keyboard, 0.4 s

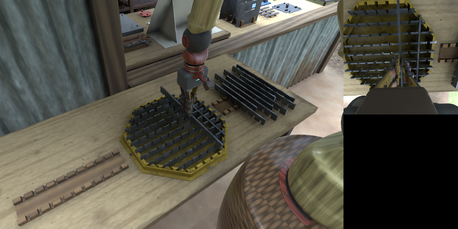R 79 566 619, 0 100 2, 82 -1 58, 5. Base. Camera 662, 2 69 72, 100 -3 0

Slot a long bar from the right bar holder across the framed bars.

> f10 w1 x5
